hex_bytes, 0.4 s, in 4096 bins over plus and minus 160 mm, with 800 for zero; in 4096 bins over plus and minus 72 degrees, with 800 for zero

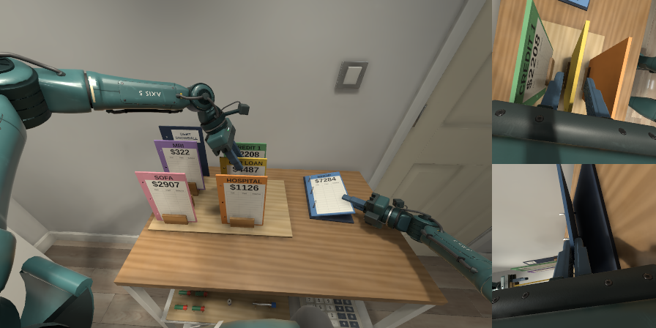R 363 508 460, -63 23 74, 30 95 -4, 4. L -20 329 445, 45 89 -3, -6 0 -100, 32. Base. Head 17 37. Camera 1337, 0 60 80, 100 0 0

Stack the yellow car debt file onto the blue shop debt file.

7E88027E8800800800FF1800800800800800800B48800800800800800
